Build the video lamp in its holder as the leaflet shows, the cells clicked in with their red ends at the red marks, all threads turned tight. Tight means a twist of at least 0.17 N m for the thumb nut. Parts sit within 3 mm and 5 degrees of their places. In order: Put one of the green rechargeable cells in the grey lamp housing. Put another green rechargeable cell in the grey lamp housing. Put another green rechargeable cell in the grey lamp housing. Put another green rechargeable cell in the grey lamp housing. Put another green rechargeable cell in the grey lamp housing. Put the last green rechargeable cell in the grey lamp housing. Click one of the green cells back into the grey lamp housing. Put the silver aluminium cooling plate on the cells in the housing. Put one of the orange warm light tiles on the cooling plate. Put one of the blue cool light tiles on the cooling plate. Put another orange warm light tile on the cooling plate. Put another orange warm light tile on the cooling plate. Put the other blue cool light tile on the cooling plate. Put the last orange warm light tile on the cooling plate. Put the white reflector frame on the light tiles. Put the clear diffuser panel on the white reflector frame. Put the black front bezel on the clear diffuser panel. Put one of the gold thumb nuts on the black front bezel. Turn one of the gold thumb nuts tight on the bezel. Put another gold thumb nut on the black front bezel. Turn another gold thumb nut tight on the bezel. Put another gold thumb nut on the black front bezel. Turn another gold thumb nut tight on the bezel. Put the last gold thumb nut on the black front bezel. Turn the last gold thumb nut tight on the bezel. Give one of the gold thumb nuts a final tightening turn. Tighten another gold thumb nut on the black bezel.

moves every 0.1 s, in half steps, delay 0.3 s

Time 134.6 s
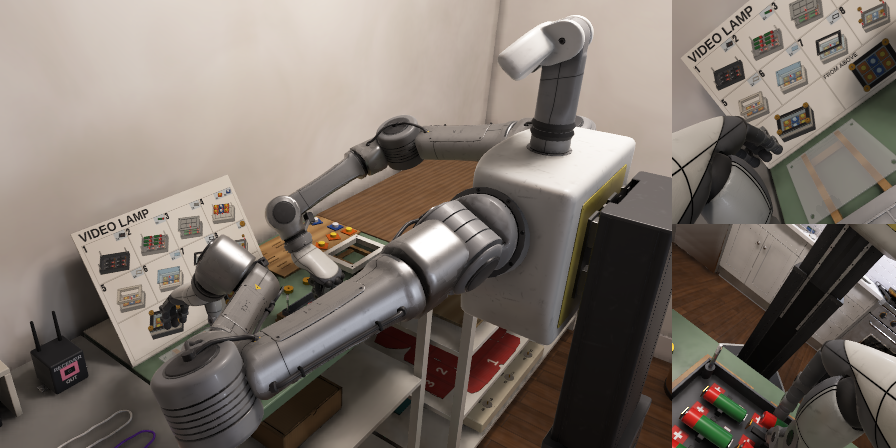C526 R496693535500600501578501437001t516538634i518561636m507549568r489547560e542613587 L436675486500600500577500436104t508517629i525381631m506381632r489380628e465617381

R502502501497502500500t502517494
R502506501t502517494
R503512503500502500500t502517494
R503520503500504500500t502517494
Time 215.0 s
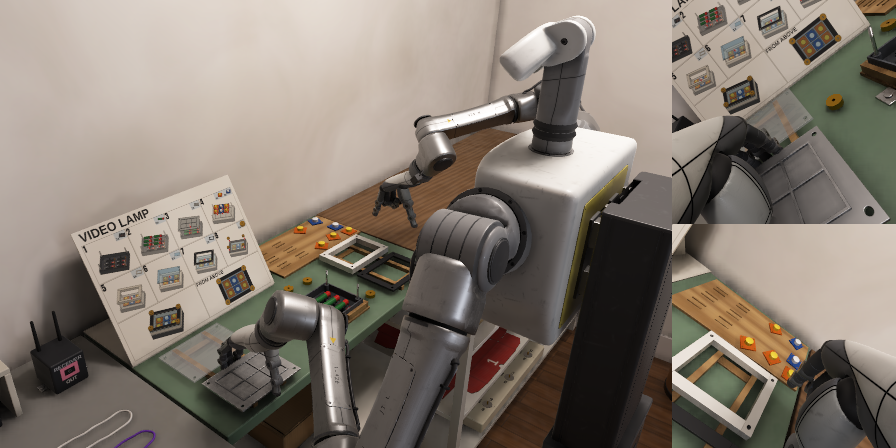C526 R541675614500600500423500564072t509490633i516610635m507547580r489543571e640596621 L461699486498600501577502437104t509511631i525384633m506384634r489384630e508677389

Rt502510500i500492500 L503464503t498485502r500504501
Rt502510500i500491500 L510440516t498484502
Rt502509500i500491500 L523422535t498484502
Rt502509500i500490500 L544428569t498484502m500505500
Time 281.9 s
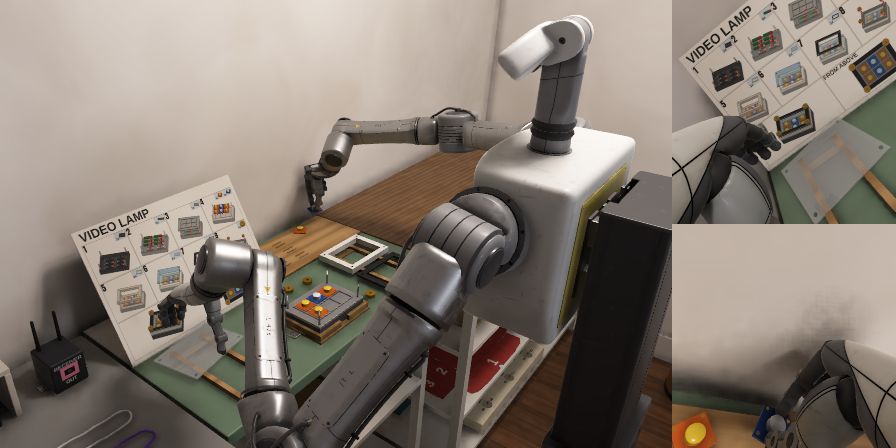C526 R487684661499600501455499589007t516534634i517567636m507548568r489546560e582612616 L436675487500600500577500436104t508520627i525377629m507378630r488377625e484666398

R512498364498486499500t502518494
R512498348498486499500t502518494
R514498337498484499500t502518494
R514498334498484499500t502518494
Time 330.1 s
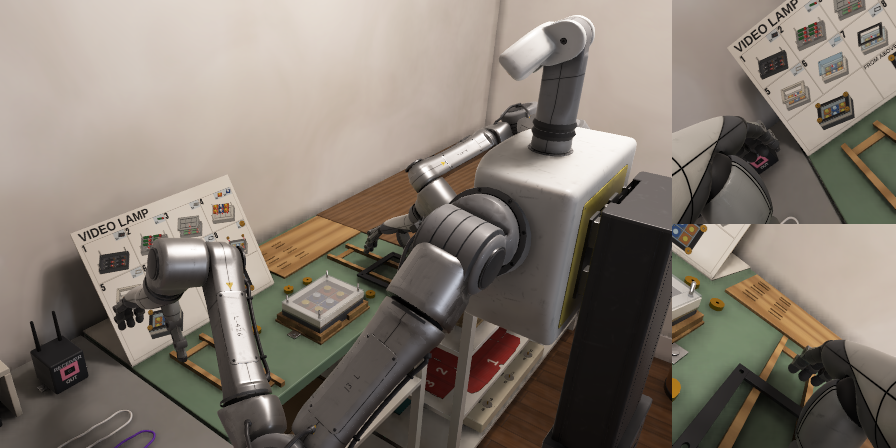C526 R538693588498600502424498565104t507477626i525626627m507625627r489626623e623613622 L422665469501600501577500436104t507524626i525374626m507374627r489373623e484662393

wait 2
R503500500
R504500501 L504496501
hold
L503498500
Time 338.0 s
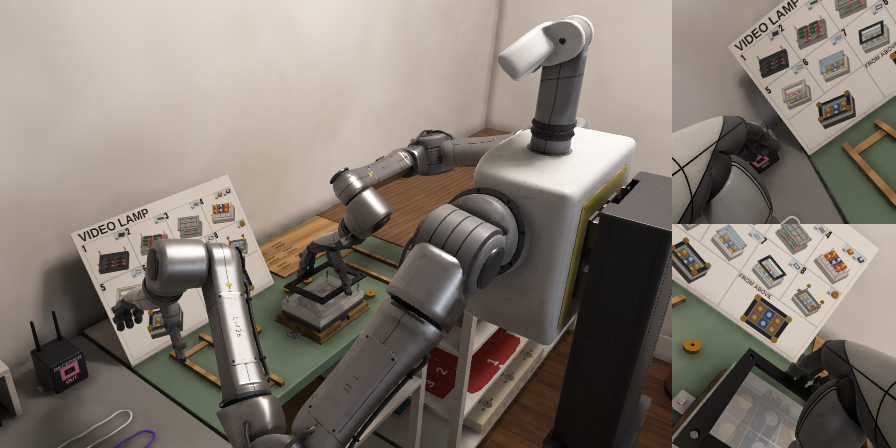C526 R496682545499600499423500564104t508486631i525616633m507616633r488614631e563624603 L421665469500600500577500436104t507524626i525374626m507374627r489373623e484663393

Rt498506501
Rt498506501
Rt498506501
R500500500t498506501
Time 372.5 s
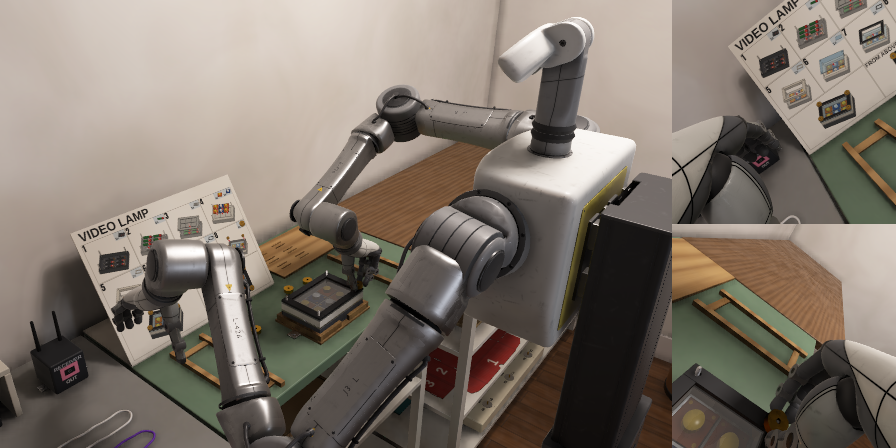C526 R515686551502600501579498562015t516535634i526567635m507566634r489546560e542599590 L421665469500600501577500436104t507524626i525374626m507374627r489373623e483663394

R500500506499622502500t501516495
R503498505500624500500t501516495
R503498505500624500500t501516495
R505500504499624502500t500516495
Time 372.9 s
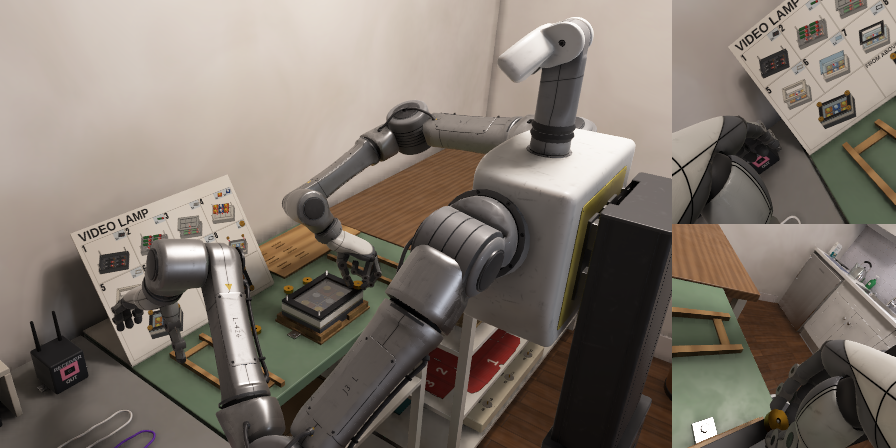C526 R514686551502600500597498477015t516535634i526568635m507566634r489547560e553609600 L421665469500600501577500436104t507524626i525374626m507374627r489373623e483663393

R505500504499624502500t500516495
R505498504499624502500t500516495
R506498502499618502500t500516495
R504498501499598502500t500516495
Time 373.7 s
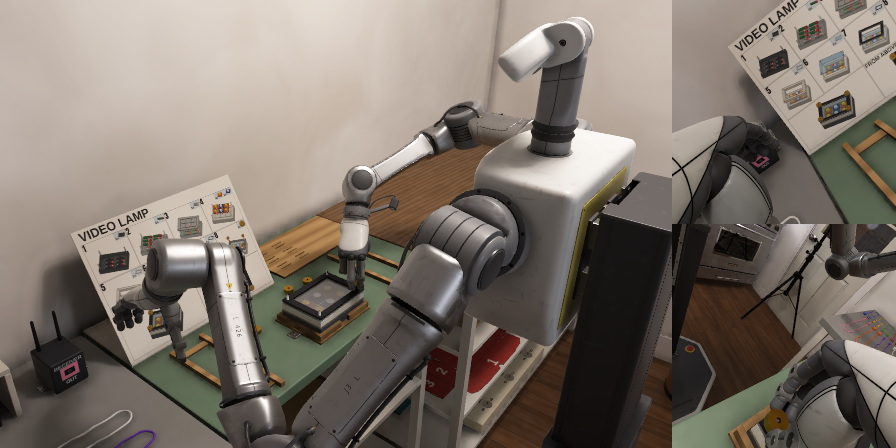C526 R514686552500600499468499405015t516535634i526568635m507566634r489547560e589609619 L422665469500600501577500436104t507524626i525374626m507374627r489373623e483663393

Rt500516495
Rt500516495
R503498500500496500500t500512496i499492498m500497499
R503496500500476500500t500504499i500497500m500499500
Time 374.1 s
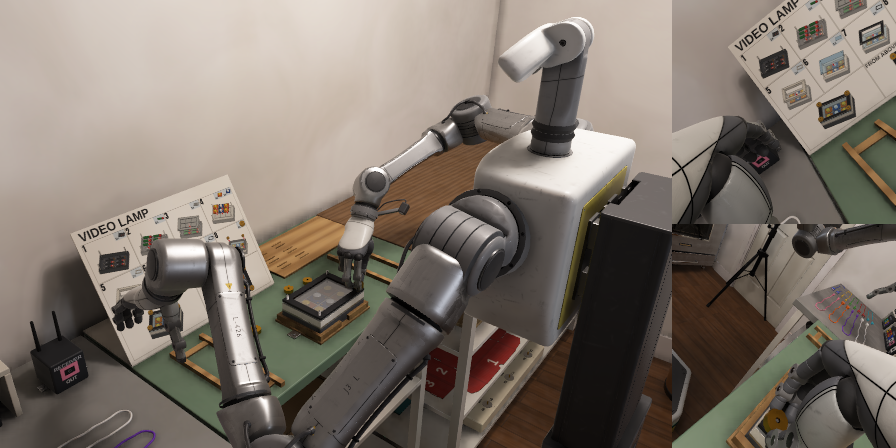C526 R514686552499600498457498410015t516535634i526568635m507566634r489547560e591608620 L421665470500600500577500436104t507524626i525374626m507374627r489373623e483663393

R501492498500450500500t500499500i499500500m500501500
R501486498501418498500i499500500
R500480500503392500500t500499500i500501499m500501500
R498484499500382500500t500499500i500500499m500501500
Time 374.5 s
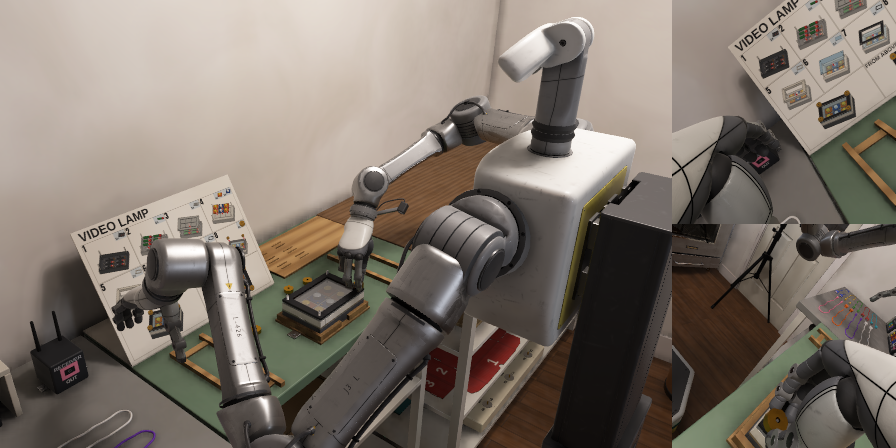C526 R514686552499600498468498405017t516535634i527569636m507566634r489547560e588611619 L421665469500600500577500436104t507524626i525374626m507374627r489373623e483663393

R500492497500378500500t499496500i500503500m500504500r500499502
R501496496501378498500t499495500i500503500m500505501r500498505
R503498497504378498500r500497507
R503498497503378500500r500498507
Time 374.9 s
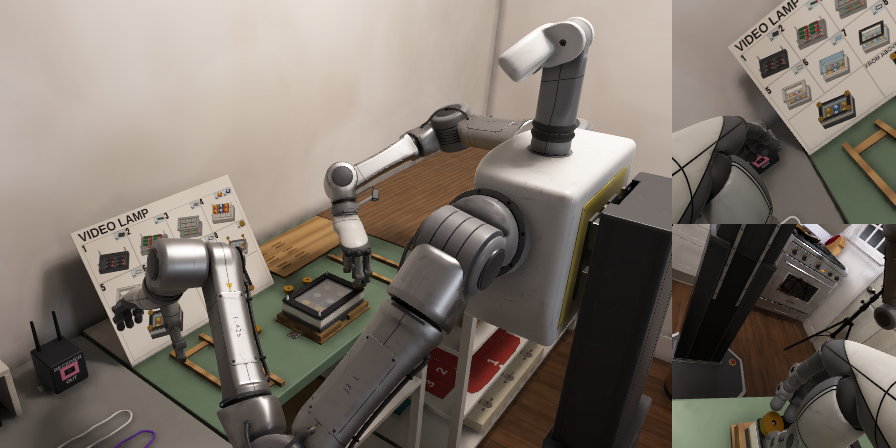C526 R514683552500600497544498410019t516533634i526570635m507568634r489547560e569612610 L421665470500600500577500436104t507524626i525374626m507374627r489373623e483663393

R504498498503378500500r500499505
R503498500503378500500r500500503e430448441
R503498500504378501500r500500502e435430440
R504498501504378501500 Le497500503
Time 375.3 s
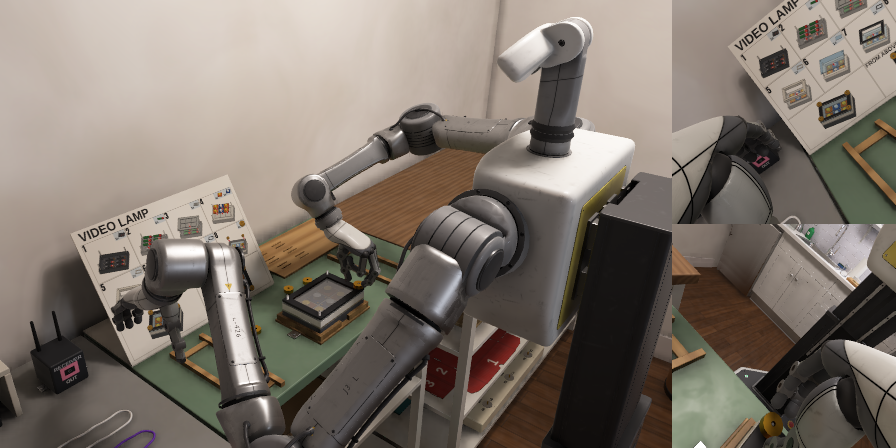C526 R514683551501600498598498478027t515529634i526572635m507572635r489543568e550607598 L421665469500600500577500436104t507524626i525374626m507374627r489373623e483663393

R504498501503378500500e466440463
R506500502503378500500 Le493506505
R503496503502378501500
R506500500502378501500
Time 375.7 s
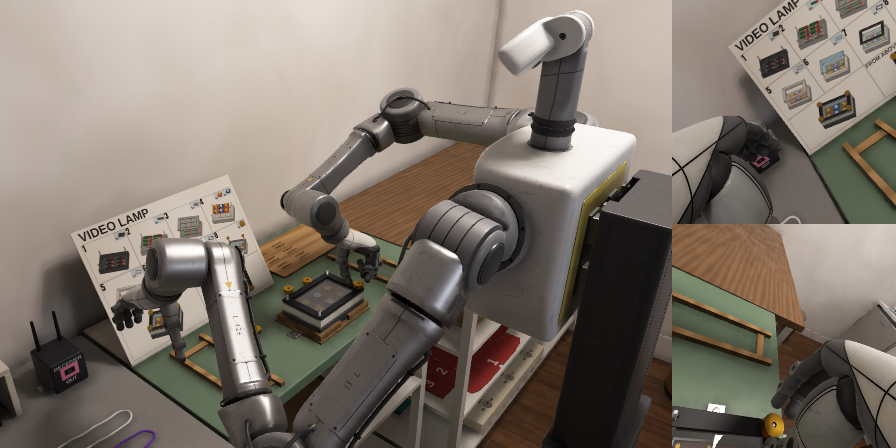C526 R515684551502600500578499562027t515529634i526572635m507572635r489543571e541594589 L422665469500600500577500436104t507524626i525374626m507374627r489373623e484663393

R504496501502380501500
R506502502500380500500e523452516
R504508501500384500500
R504508501499404502500
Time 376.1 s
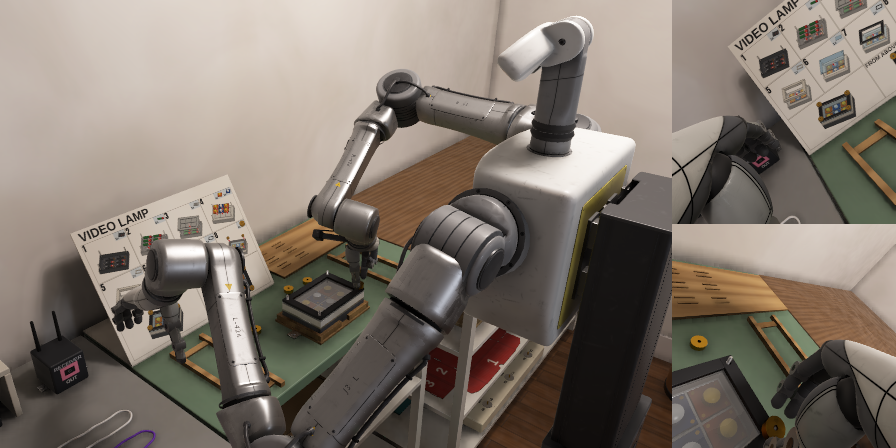C526 R515683551500600502499498600027t515529634i526572635m507572635r489543571e540582587 L421665470500600501577500436104t507524626i525374626m507374627r489373623e483663393

R504506501499430502500
R504504501500464500500
R503500500500488500500
hold
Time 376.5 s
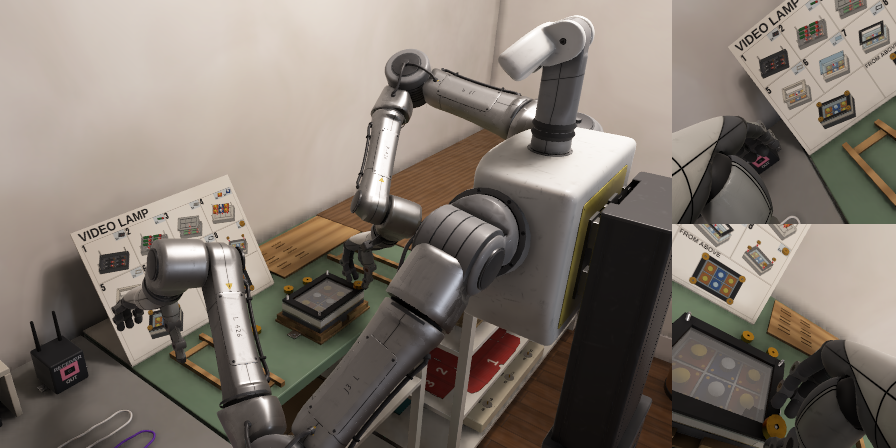C526 R515685551499600501430498571027t515529634i526572635m507572635r489543571e546574592 L421665470500600500577500436104t507524626i525374626m507374627r489373623e484663393

hold
R504502501t500502500i499499500m500499500
R504504501t501505500i499496500m500495500
R504504501t501505500i500492500
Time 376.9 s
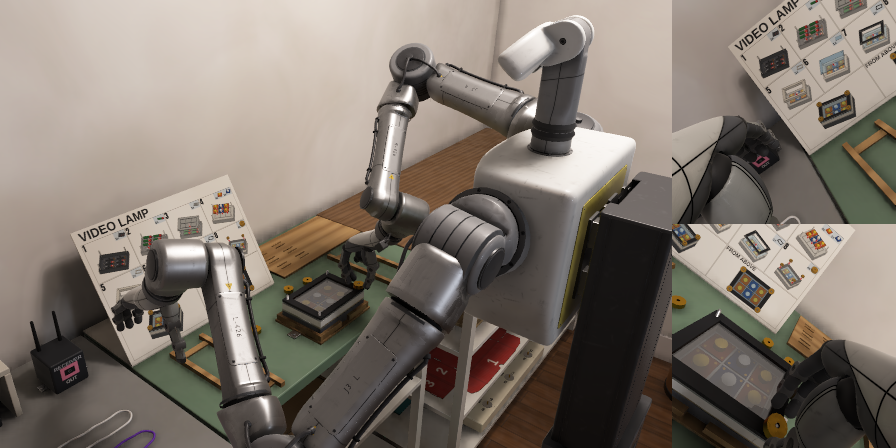C526 R515685551499600502423498563027t515529634i526572635m507572635r489543571e547573592 L421665469500600501577500436104t507524626i525374626m507374627r489373623e484663393

R503502500t501505500i500496500m500495500
Rt500499500i500496500m500495500
R502500501499504502500t500501500i500499500m501500500
R503500500499514502500t501514496i499494498m500495498r500500499
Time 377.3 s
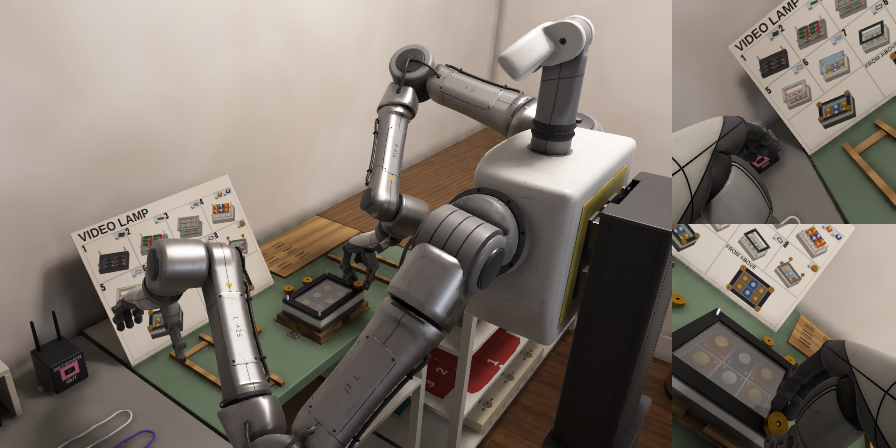C526 R515686551499600501423498564019t515532634i526567635m507568635r489543571e547574592 L421665470500600500577500436104t507524626i525374626m507374627r489373623e484663393

R503500500500528500500t503527490i498489496m499490495r500500497
R503500500500546500500t504531488i498486495m499487494
R501500498500558500500t503531488i497485495m499487494r500500497
R501500498500564500500t503532486i496483494m499486493r500500497
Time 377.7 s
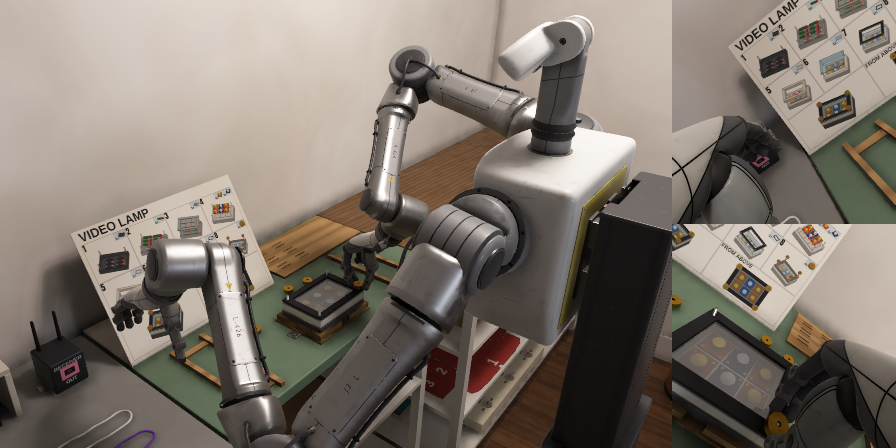C526 R515686551499600501428498569017t516533634i526566635m507566635r489543570e546576592 L421665470500600500577500436104t507524626i525374626m507374627r489373623e484663393

R501500498500566500500t503532486r500500497
R502500501500566500500t503532486i497483493r500501497
R502500501500564500500t503532486r500501497
R503498500500554500500t503532486r500501497
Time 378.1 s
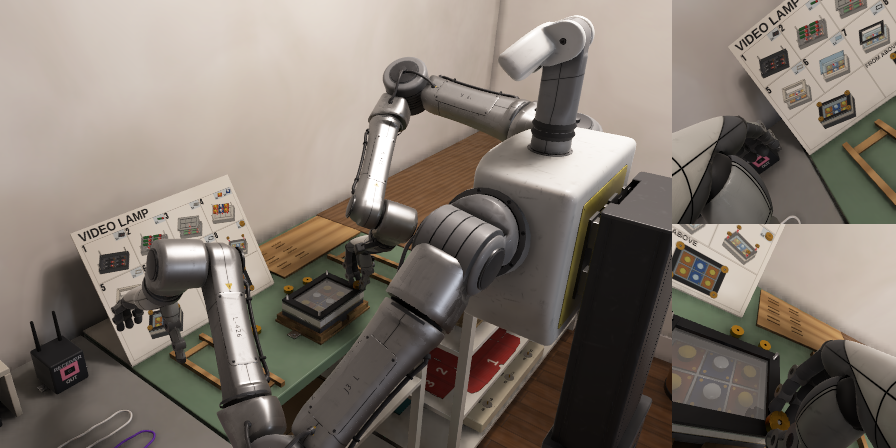C526 R515686551499600501462499593014t516536634i526566635m506565635r489543566e542583589 L421665469500600500577500436104t507524626i525374626m507374627r489373623e484663393

R503498500500538500500t503532486r500501497
R502500501500520500500t503531486
R503498500500508500500t503532486r500501499
Rt503532486r500502499
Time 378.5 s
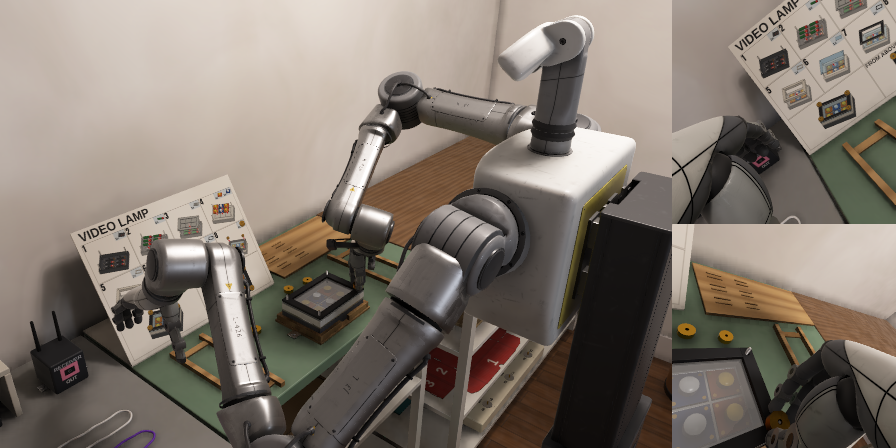C526 R515686551500600502504498600013t516536634i527566635m505565634r489545562e540589588 L421665470500600500577500436104t507524626i525374626m507374627r489373623e484663393

Rt503531486
R502498501500502500500t503531486
R502498501500514500500t502531486
R503498500500530500500t502531486
R503500500500550500500t502531486i496483493
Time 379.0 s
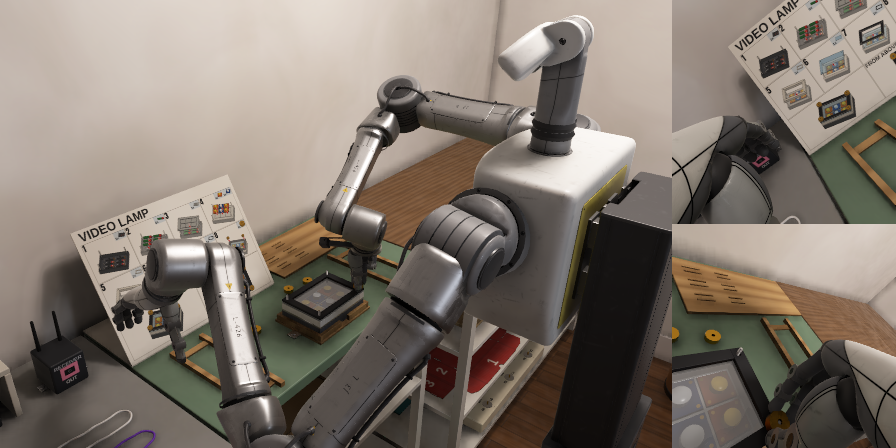C526 R515686551500600502510498599013t516536634i527566635m505565634r489547560e540590588 L421665469500600500577500436104t507524626i525374626m507374627r489373623e484663393

R502500501500562500500t502531486e497524500
R502498501500556500500t502531486e495510496
R503498500500542500500t502531486e494496492 Le499500502
R503498500500522500500t502531486
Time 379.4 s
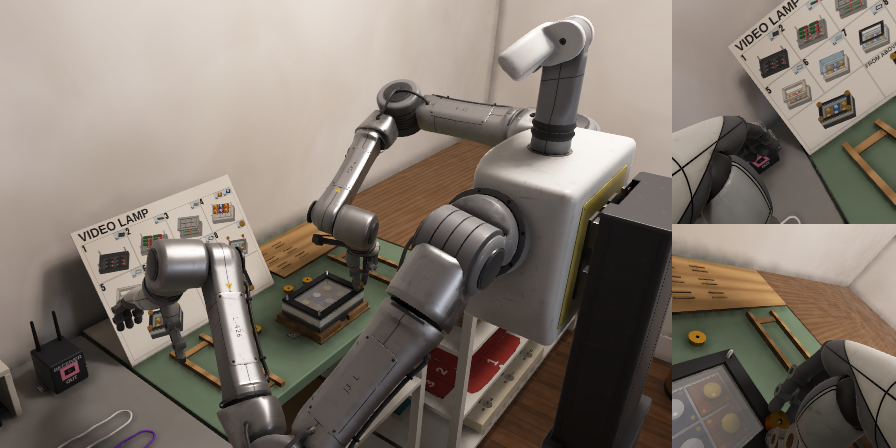C526 R515687551501600502536498593013t516536634i527566635m505565634r489547560e540594588 L421665469500600500577500436104t507524626i525374626m507374627r489373623e484663393

R503498500500508500500t502531487
Rt502531487
Rt502531487i495482493
R503498500499504502500t502531487
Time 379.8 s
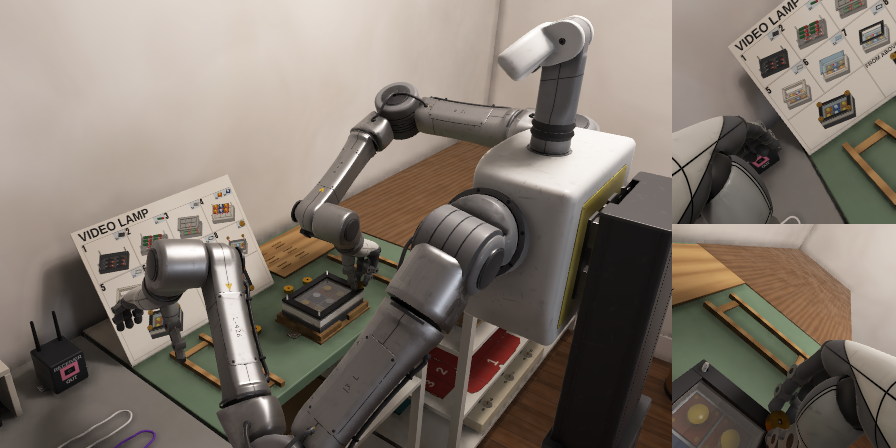C526 R515686551501600502558498582013t516536634i527566635m505565634r489547560e539593587 L421665469500600500577500436104t507524626i525374626m507374627r489373623e484663393

R503498500499516502500t502531487
R502500501500530500500t502531486
R502500501500550500500t502531486
R502498501500562500500t501531486
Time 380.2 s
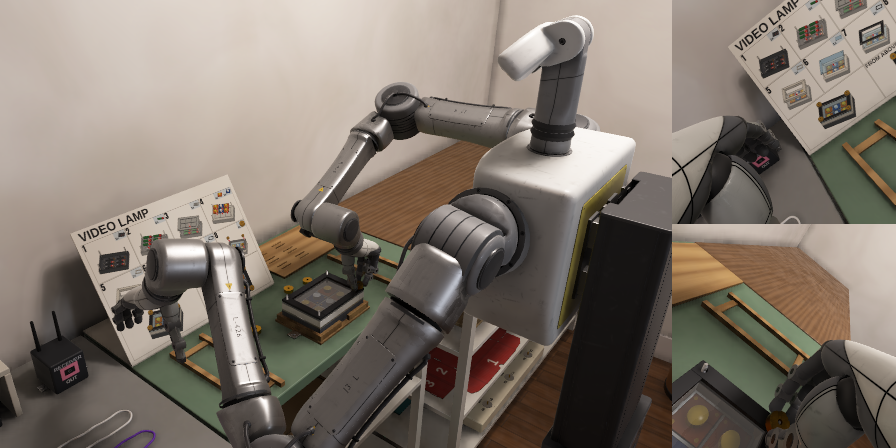C526 R515686551501600501560498580014t516536634i526566635m505565634r489547560e540594587 L421665469500600500577500436104t507524626i525374626m507374627r489373623e484663393

R502498501500556500500t501531487
R502500501500542500500t501531487
R503500500500522500500t501531486
R503498500499508502500t501531486
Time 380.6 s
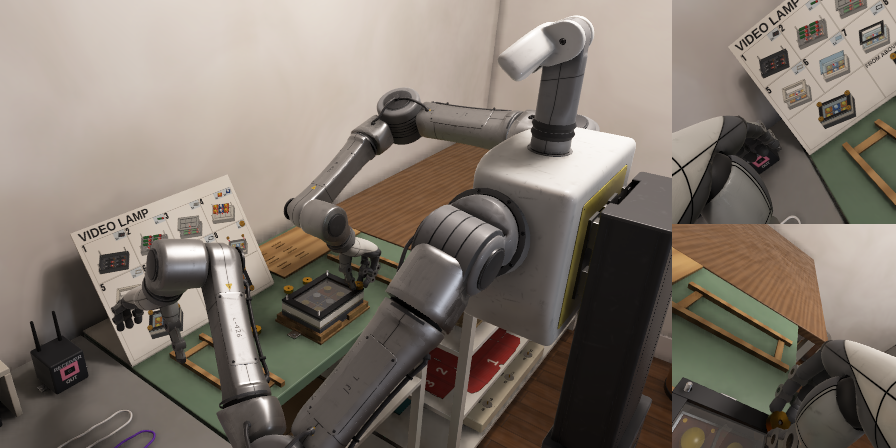C526 R514686551502600501584498554014t516535634i525566635m505566634r489547560e542599590 L421665469500600500577500436104t507524626i525374626m507374627r489373623e484663393

Rt501532486
R503498500500502500500t501531486
Rt500531486
R503500500500504500500t500532486
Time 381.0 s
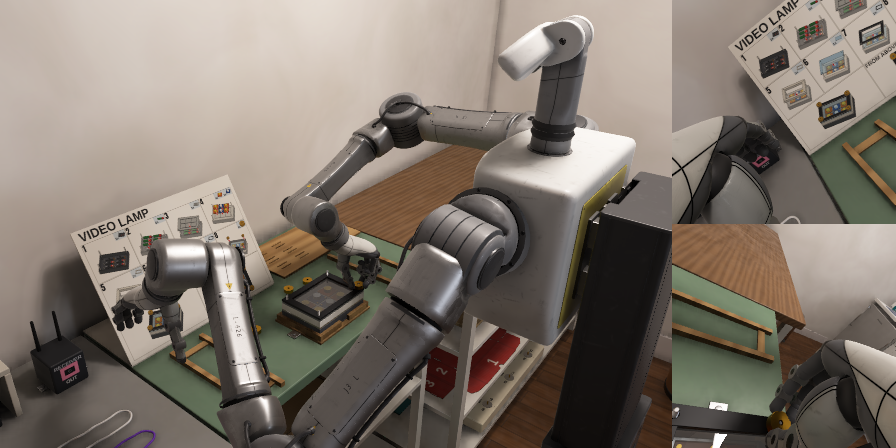C526 R514686551502600501591498542014t516535634i526566635m505566634r489547560e543600591 L421665469500600501577500436104t507524626i525374626m507374627r489373623e484663393

R503500500499516502500t500532487
R503498500499532502500t500531487
R502498501500550500500t500531486
R502500501500562500500t500531486
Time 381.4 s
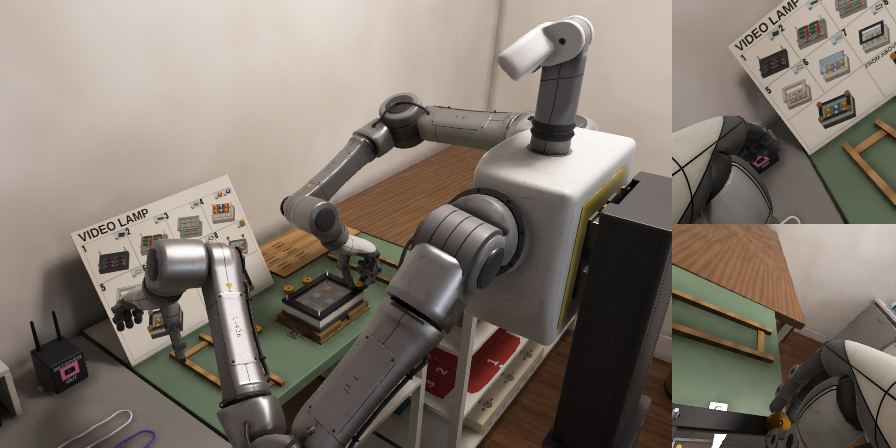C526 R514686551502600501591498540014t516535634i526566635m505566634r489547560e543600591 L421665469500600501577500436104t507524626i525374626m507374627r489373623e484663393

R502500501500558500500t500532486
R502498501500544500500t500532486
R501498496499522502500t499530487m501483492
R501498493499508502500t499530487i498485493
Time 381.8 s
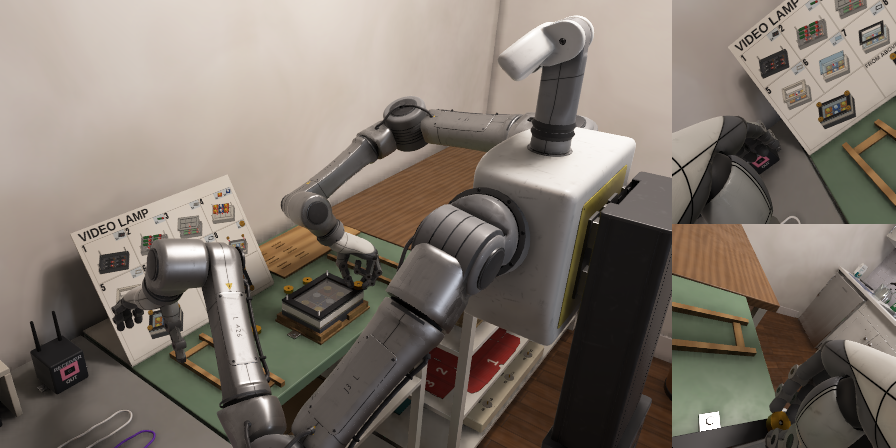C526 R514686551502600501600498505015t516535634i525565635m506567635r489547560e547605595 L421665470500600501577500436104t507524626i525374626m507374627r489373623e484663393

Rt499530487
Rt499530487i497485494m498483493
R501498496t499523491i497489496m498487495
R503498497t499508498i499496499m500495499
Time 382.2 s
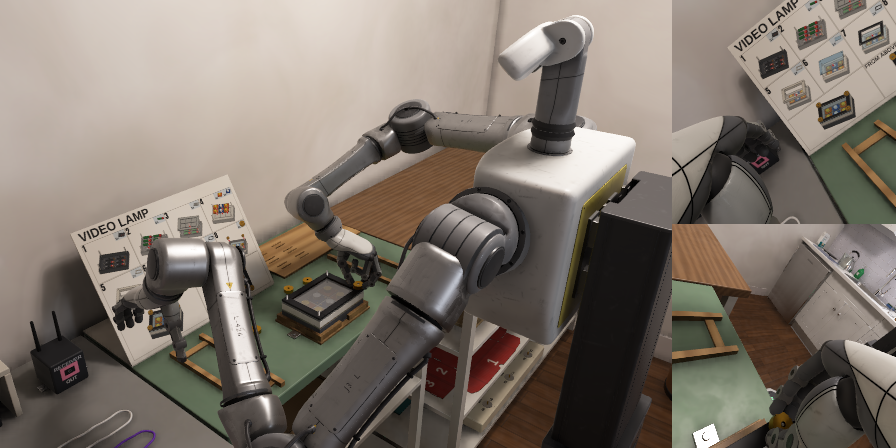C526 R514686552502600500599498490013t516536633i526564634m508568635r489547560e549606597 L422665470500600500577500436104t507524626i525374626m507374627r489373623e484663393

Rt500499500i501500500m501500500
R503498497
Rt500499500i500501500m500500499
R503500500m500500499
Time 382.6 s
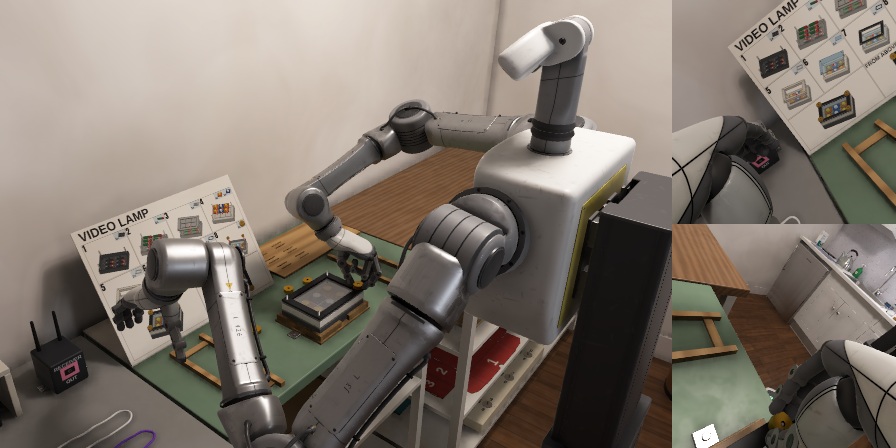C526 R514686552502600500599498489016t516535634i526565635m508569636r489547560e549606597 L421665469500600500577500436104t507524626i525374626m507374627r489373623e484663393

Rt500498499i499502499m500503499
Rt499495500i499505500m500504500r500499503
Rt499495500i499506500m499504500r500497507
R503496500500498500500r500497507
R498482506500488500500t499495500i500506500m499504500r500498506
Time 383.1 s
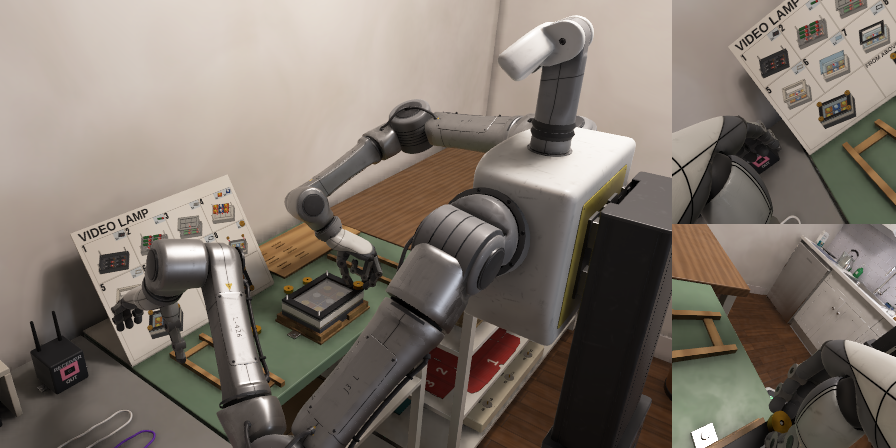C526 R514687552502600500599498490021t516533633i526568635m508572635r489547560e549606597 L421665469500600500577500436104t507524626i525374626m507374627r489373623e484663393

R488468511500472500500t499495501r500499504
R467456527502440501500r500500503e463448469
R446452543502412501500i500502500e454414456
R431464554500398500500e454418449
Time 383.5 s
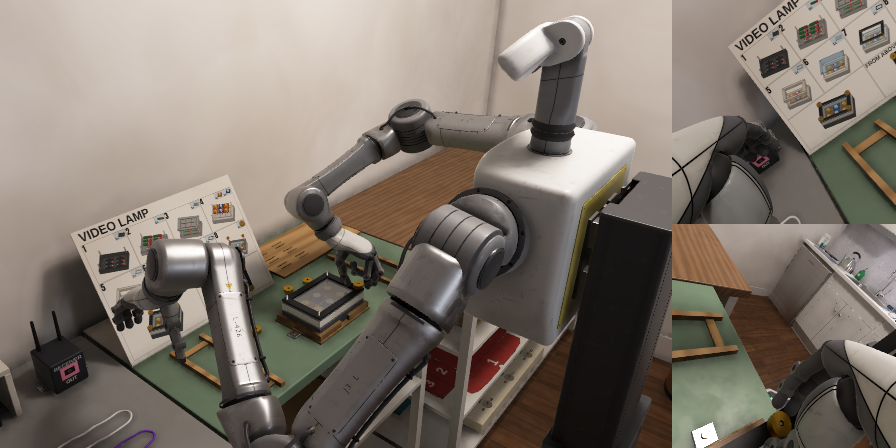C526 R513684552502600500600498496033t515527634i526575635m507576635r489543569e548603596 L421665470500600500577500436104t507524626i525374626m507374627r489373623e484663393

R423484561502392501500e465436455
R424516562502390501500
R427532562502392501500
R443558549502408501500
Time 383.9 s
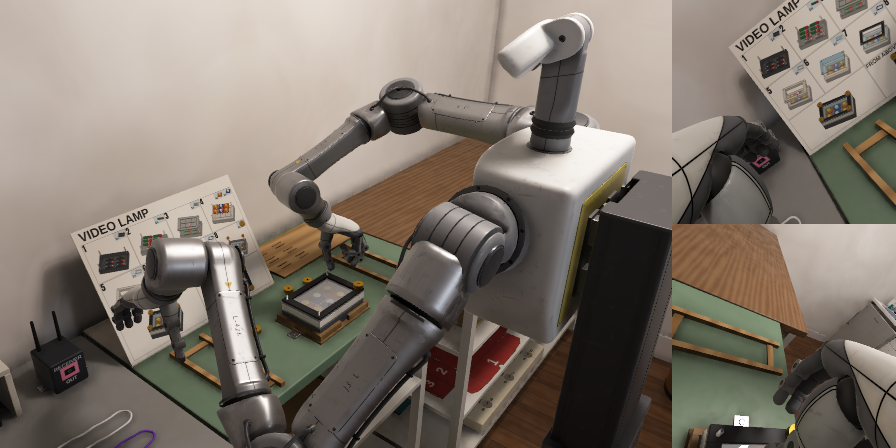C526 R501677561502600500583499556038t514524634i526578635m507578635r489544571e540587587 L421665469500600500577500436104t507524626i525374626m507374627r489373623e484663393

R462570533503430503500
R481562516503458503500
R496544505
R502522501500496503500
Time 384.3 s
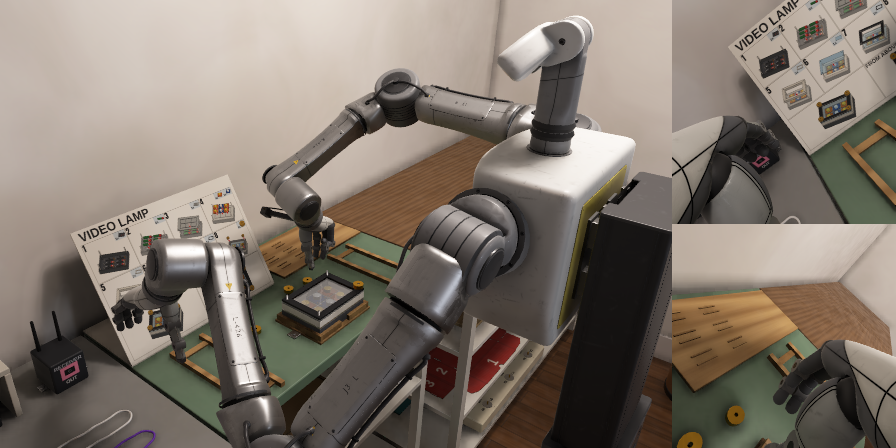C526 R487686573502600501526499597038t514524635i526578635m507578635r489544571e538588585 L421665470500600500577500436104t507524626i525374626m507374627r489373623e484663393

hold
R504500501
hold
hold
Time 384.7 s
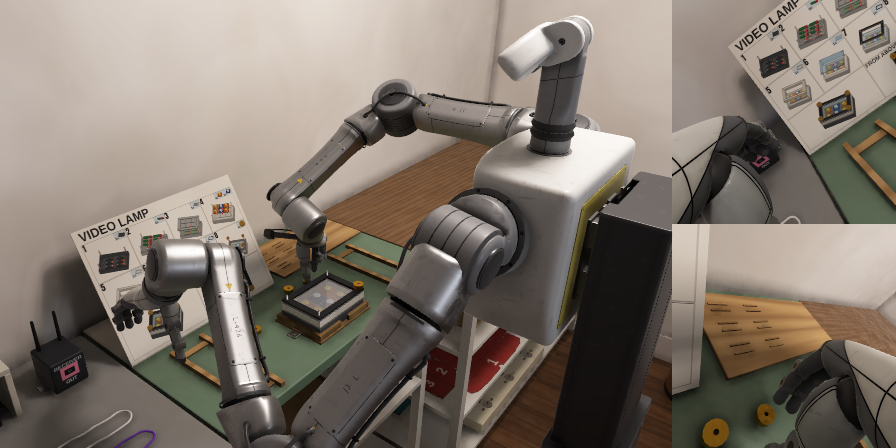C526 R485694574501600502513498599038t514524635i526578635m507578635r489544571e538591585 L421665469500600500577500436104t507524626i525374626m507374627r489373623e484663393

hold
R501504508t501505500i500498501m500497501
R497512519t501507500i500496501m500496501
R496524523i500496500m500495500
R498530521t501505500i500494500m500494500
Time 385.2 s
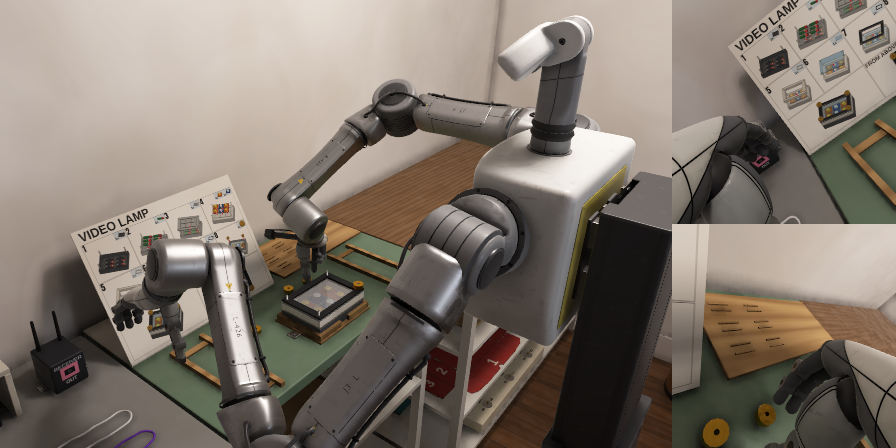C526 R485694574500600502513498599038t514524635i526578635m507578635r489544571e538592585 L421665469500600500577500436104t507524626i525374626m507374627r489373623e484663393

R500524513t501505500i500494500m500494500
R502516504i500494500m500494500
R503506500t501505500i500494500m500494500
Rt500500499i500494500m500499500
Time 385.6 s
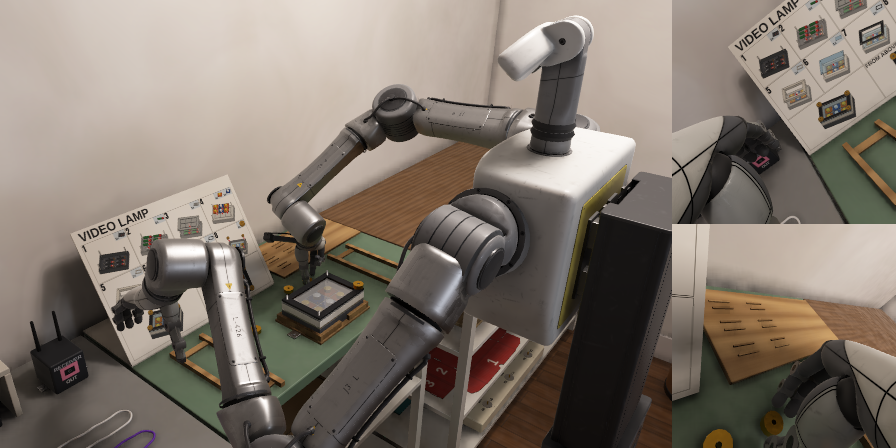C526 R484700579501600502513498599024t515531635i526572636m507571636r489544571e538596585 L421665470500600500577500436104t507524626i525374626m507374627r489373623e484663393

Rt501505498i499498499m500497498
Rt501512496i499496498m499495497r500500498
Rt502515496i499496498m499494497r500500497
Rt501514497r500500497
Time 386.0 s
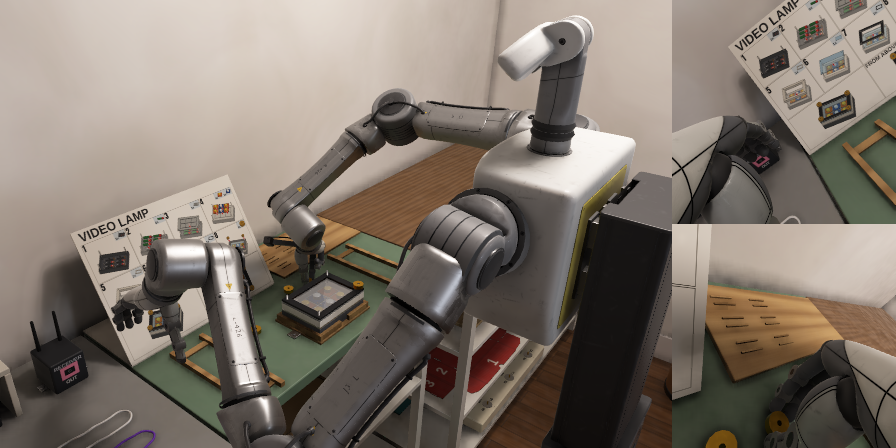C526 R483701579500600502513498599019t515532635i526566636m507568636r489544571e538597585 L421665469500600501577500436104t507524626i525374626m507374627r489373623e484663393

R503498500t501513497i499495498r500500497
Rt501512497m500493498r500500497
R503496500t501512496r500500497
R503484500t501512497r500501497
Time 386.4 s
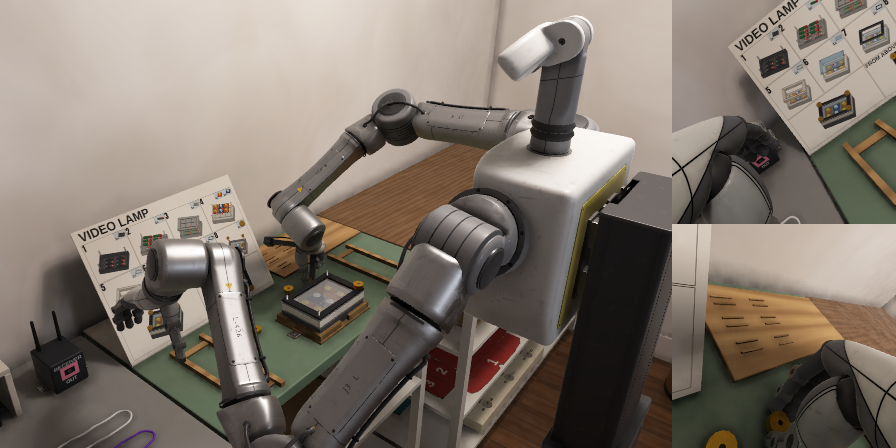C526 R483701579500600502513498599017t516534634i526567635m506568635r489544568e538597585 L421665470500600500577500436104t507524626i525374626m507374627r489373623e484663393

R503466500500496500500t501512496m500493497r500501497
R507438498500476500500t501512497r500501497
R514420496500450500500t501512497
R523418491500422500500t501513496r500501498
